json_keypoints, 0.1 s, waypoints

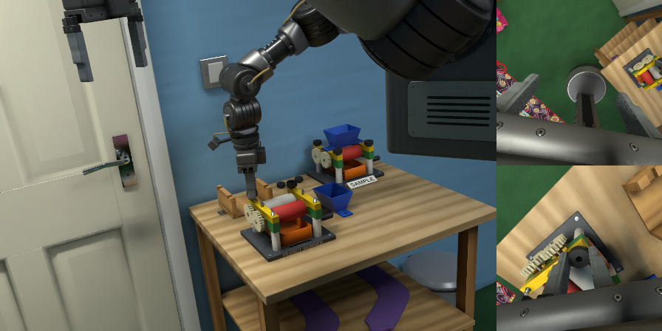R 586 -168 125, 0 0 -100, 49 -87 0, 27. L 555 226 518, 0 0 -100, 0 -100 0, 110. Base. Camera -55 778 611, 53 -78 -34, -84 -52 -12
{"right": {"points": [586.0, -168.0, 244.7, 574.5, -147.6, 124.7, 597.5, -188.9, 124.7]}, "left": {"points": [555.0, 225.6, 638.1, 555.0, 160.6, 518.2, 555.0, 290.6, 518.1]}, "base": [0.0, 0.0, 0.000]}

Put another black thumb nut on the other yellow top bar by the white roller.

{"right": {"points": [587.2, -167.5, 245.0, 588.4, -148.7, 125.0, 585.7, -186.9, 125.1]}, "left": {"points": [555.8, 225.8, 637.7, 555.8, 160.8, 517.8, 555.8, 290.8, 517.7]}}
